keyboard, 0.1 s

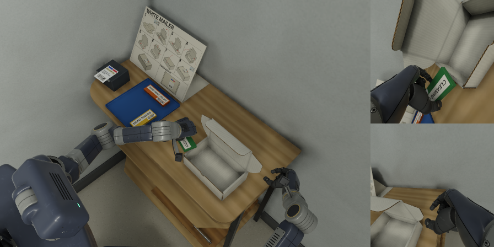R 299 993 510, -50 67 55, 74 0 67, 13, tips 15 27 124, 16 67 125, 7 43 74, -10 41 66, -21 39 59. L -7 1065 725, -17 91 37, -91 0 -42, 33, tips 15 -14 125, 16 -80 126, 6 -45 63, -10 -42 56, -22 -42 51. Base. Camera 2019, 0 80 60, 100 0 0

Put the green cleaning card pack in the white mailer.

R> x1 L> d17 s17 q2 x15
